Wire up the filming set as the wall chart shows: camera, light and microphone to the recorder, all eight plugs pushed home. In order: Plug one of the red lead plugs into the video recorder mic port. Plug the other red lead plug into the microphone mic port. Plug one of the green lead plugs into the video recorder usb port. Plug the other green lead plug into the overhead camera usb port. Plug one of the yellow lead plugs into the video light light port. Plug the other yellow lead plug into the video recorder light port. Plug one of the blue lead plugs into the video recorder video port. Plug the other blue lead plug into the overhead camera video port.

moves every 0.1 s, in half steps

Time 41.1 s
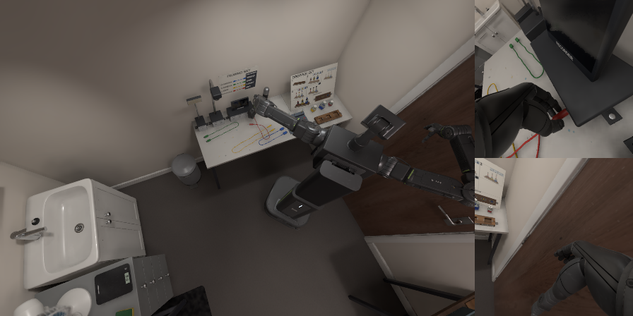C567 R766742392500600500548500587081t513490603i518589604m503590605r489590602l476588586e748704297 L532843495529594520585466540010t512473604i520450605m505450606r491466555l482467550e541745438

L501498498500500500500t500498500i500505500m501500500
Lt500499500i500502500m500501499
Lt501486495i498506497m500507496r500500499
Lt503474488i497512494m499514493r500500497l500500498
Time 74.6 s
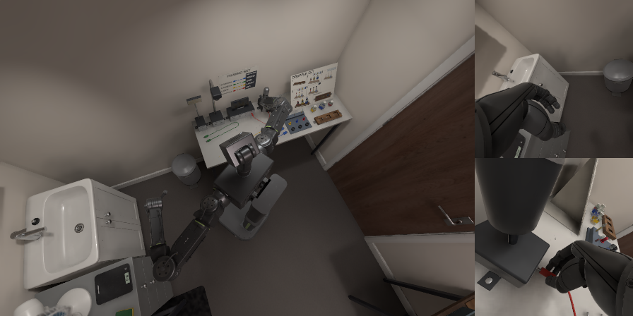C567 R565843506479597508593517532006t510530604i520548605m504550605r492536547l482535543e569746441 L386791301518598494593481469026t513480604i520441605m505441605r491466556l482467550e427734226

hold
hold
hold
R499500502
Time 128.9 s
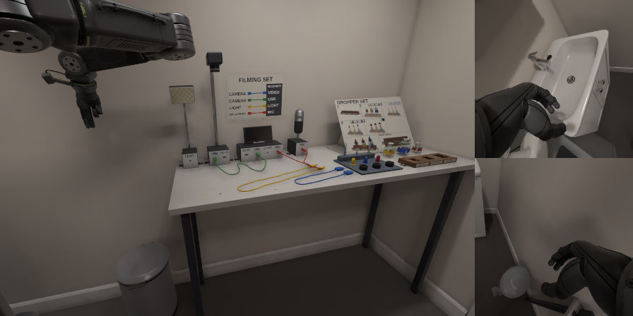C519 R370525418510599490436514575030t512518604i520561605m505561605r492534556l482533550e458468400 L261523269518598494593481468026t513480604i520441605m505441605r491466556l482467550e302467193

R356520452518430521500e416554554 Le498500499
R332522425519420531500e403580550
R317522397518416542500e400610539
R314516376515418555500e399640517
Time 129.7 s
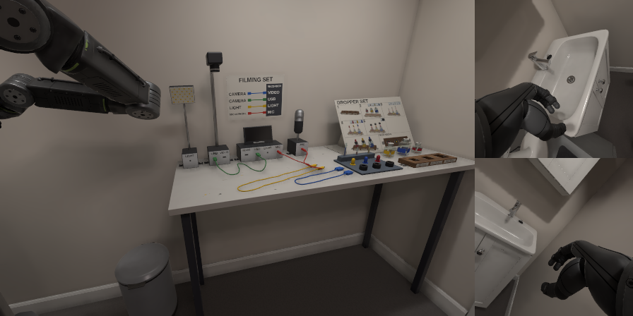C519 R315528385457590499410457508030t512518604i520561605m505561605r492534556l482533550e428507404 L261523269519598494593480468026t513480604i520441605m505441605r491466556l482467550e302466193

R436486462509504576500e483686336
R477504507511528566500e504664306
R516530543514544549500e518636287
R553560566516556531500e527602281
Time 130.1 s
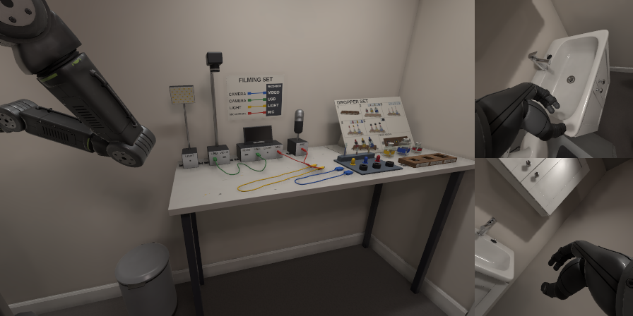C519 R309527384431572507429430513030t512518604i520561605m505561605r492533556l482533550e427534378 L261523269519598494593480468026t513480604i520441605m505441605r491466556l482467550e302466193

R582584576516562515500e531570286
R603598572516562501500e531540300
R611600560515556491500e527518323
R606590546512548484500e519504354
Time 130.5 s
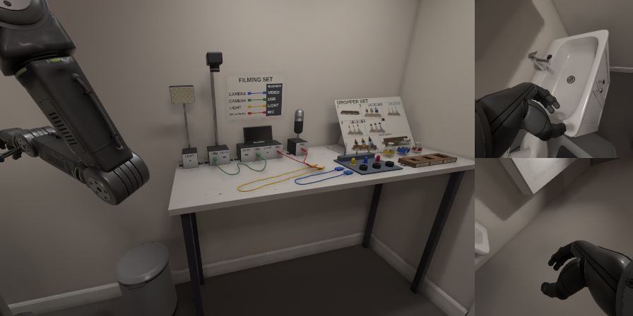C519 R324542397435567538440425529030t512518604i520561605m505561605r492533556l482533550e433543347 L261523269519598494593480468026t513480604i520441605m505441605r491466556l482467550e302466193

R590572530511536483500e512498387
R565550517507524485500
R539528510
hold
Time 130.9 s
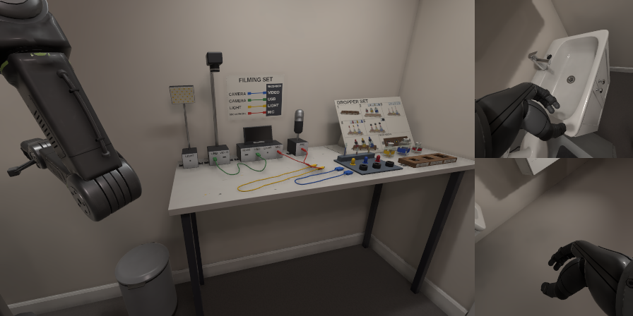C519 R334550401446569548439428534030t512518604i520561605m505561605r492533556l482533550e435542333 L261523269519598494593480468026t513480604i520441605m505441605r491466556l482467550e302466194

R508504503501504498500
hold
hold
hold
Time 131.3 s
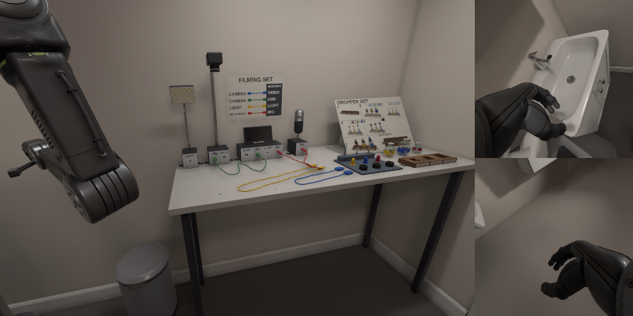C519 R335550401447569549439429534030t512518604i520561605m505561605r492533556l482533550e434542331 L261523269519598494593480468026t513480604i520441605m505441605r491466556l482467550e302466194

B499499499
B495495497
B490489493
B485482489
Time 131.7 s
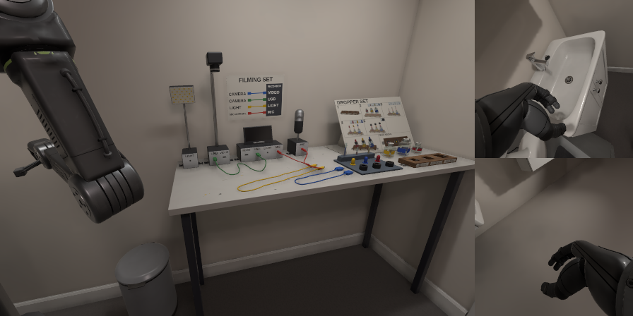C519 R338550402447569549439429535030t512518604i520561605m505561605r492533556l482533550e438542331 L263524270519598494592480467026t513480604i520441605m505441605r491466556l482467550e304466195

B480477486
B475472483
B471467480
B467462477
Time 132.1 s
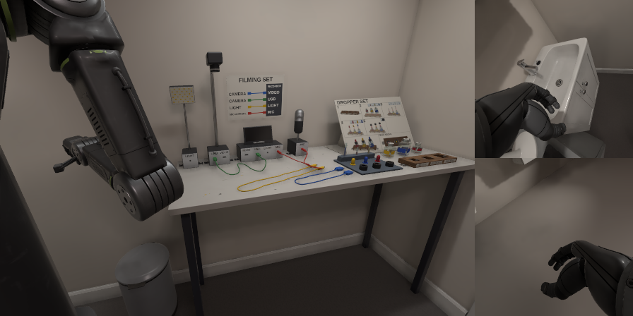C519 R364550408450569552441429539030t512518604i520561605m505561605r492533556l482533550e456542332 L281523281518598493590480462026t513480604i520441605m505441605r491466556l482467550e315466202

B463459474
R504500500 B460456472
B457453470
B455450469
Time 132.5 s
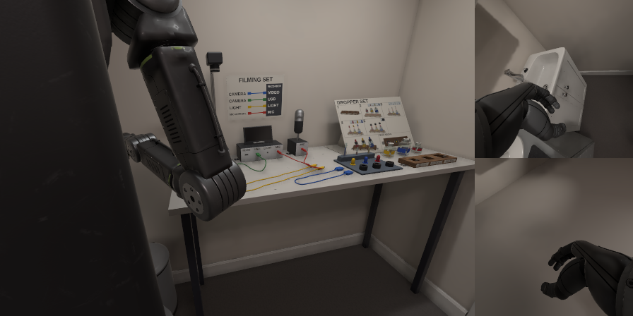C519 R402550414455569556445429544030t512518604i520561605m505561605r492533556l482533550e485542330 L308523295517598491587480454026t513480604i520441605m505441605r491466556l482467550e334466213

B454449468
B453448467
B452448467
B453448467
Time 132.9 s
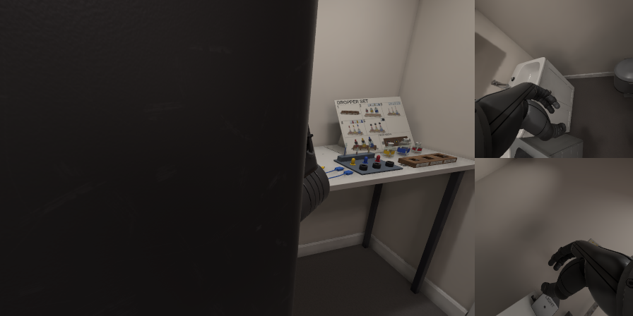C519 R445550417461569561450429549030t512518604i520561605m505561605r492533556l482533550e520542324 L340523308516598489582480446026t513480604i520441605m505441605r491466556l482467550e357466223

B454450468
B456451469
B458454471
B461457473
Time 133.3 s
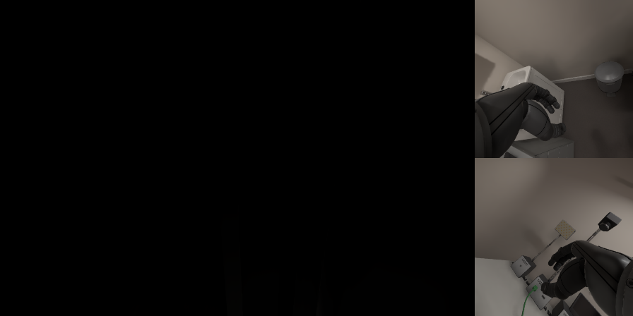C519 R481550415466569564454429553030t512518604i520561605m505561605r492533556l482533550e551542316 L367523316515598488577481439026t513480604i520441605m505441605r491466556l482467550e380466231

B464460475
B468464477
B472468480
B477473484
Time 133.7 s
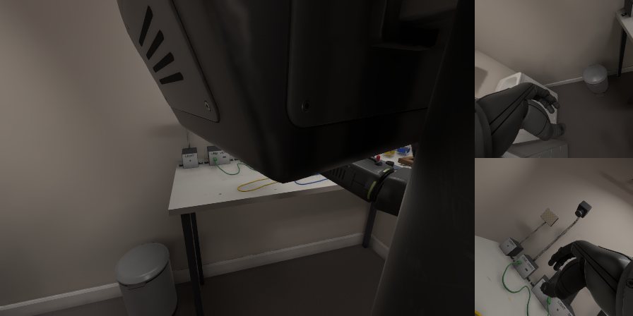C519 R514550412471569566458429556030t512518604i520561605m505561605r492533556l482533550e574542308 L393523321514598487572481433026t513480604i520441605m505441605r491466556l482467550e397466235

B481479487
B486485490
B492491494
B497496498
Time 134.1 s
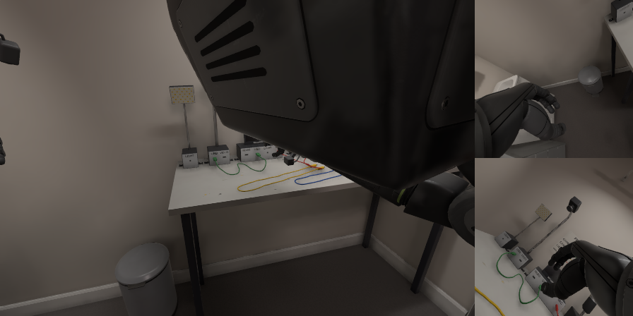C519 R525550410472569567460428557030t512518604i520561605m505561605r492533556l482533550e584542304 L401523322514598487570481431026t513480604i520441605m505441605r491466556l482467550e405466237

B500495498
B502489495
B504482491
B505474488
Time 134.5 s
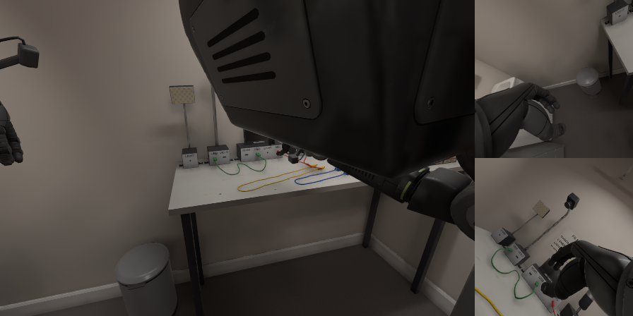C519 R529550412474569567460429558030t512518604i520561605m505561605r492533556l482533550e588542306 L404524326514598486569480430026t513480604i520441605m505441605r491466556l482467550e408466241

B505466484
B506459481
B508453478
B509448476
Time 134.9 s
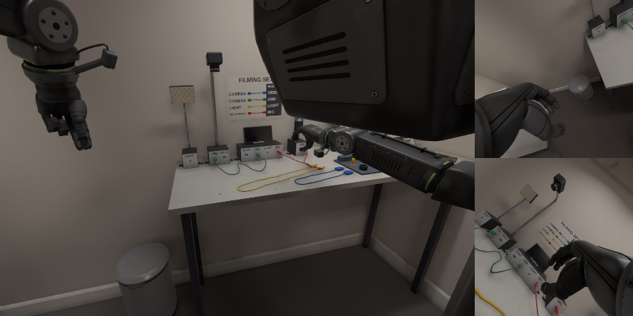C519 R555550423478569569464429560030t512518604i520561605m505561605r492533556l482533550e604542313 L425523346513598486564481426026t513480604i520441605m505441605r491466556l482467550e420466258

B509443474
B509439472
B510435470
B510433468
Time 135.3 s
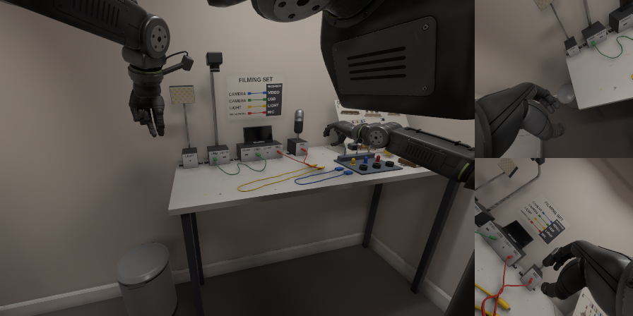C519 R590550436484569570470429563030t512518604i520561605m505561605r492533556l482533550e629542321 L454523370512598484558480421026t513480604i520441605m505441605r491466556l482467550e441466282

B510431467
B510430467
B511430468
B511432469
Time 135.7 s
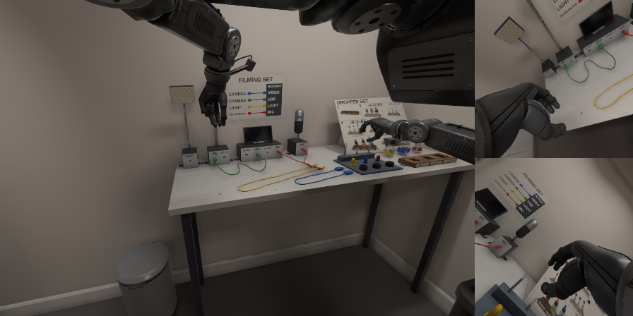C519 R632550446491569572476429566030t512518604i520561605m505561605r492533556l482533550e658542327 L489523394510598483549480415026t513480604i520441605m505441605r491466556l482467550e467466308

B510434469
B509437470
B509440472
B509445474
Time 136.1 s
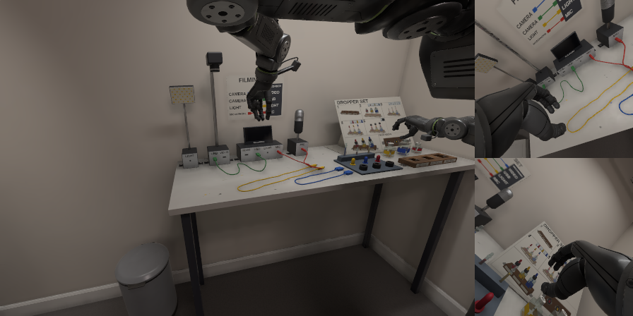C519 R669550451498569572482429568030t512518604i520561605m505561605r492533556l482533550e685542331 L522523412508598482542480411026t513480604i520441605m505441605r491466556l482467550e494466328

B508450477
B507456480
B506462482
B505469485
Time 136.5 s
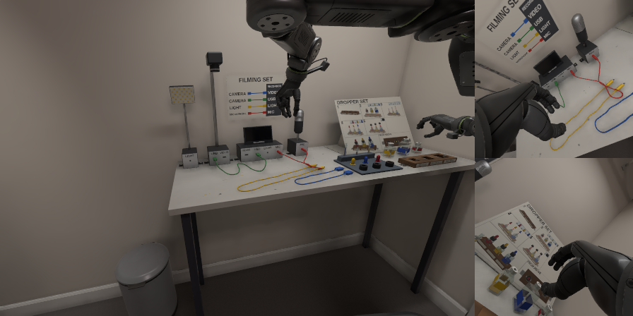C519 R694550453502569572487429569030t512518604i520561605m505561605r492533556l482533550e704542332 L546523423507598482536480409026t513480604i520441605m505441605r491466556l482467550e513466342

B504477489
B503485493
B501492497
hold
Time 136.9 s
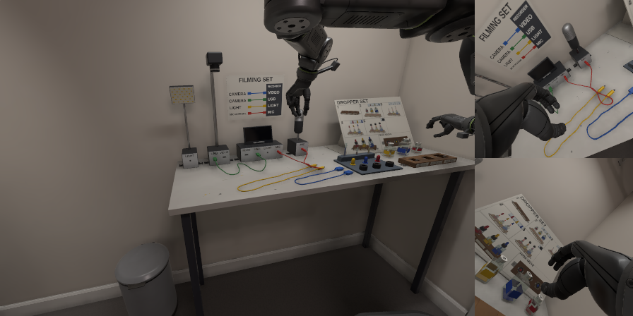C519 R702550453503569572488429569030t512518604i520561605m505561605r492533556l482533550e712542332 L553523426507598482535480408026t513480604i520441605m505441605r491466556l482467550e521466347

hold
hold
hold
hold
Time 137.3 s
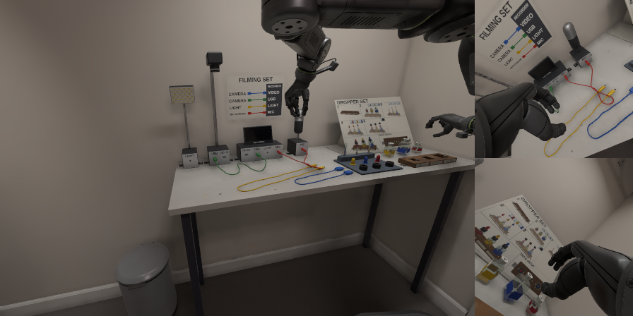C519 R701550453503569572488429569030t512518604i520561605m505561605r492533556l482533550e712542332 L552523426507598482535480408026t513480604i520441605m505441605r491466556l482467550e521466346

L516516505503500499500
L528538513506498499500
L542562519510498499500
L552578526512496500500
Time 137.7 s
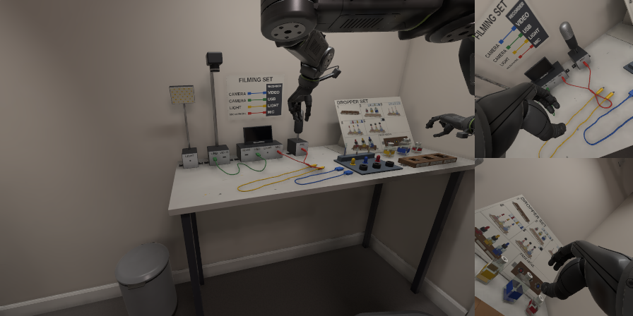C519 R702550453503569572488429569030t512518604i520561605m505561605r492533556l482533550e712542332 L556530428507599485536483408026t513480604i520441605m505441605r491466556l482467550e520467350

L561592531514496500500
L567600535515496498500
L570604535515496498500
L570602535515496498500
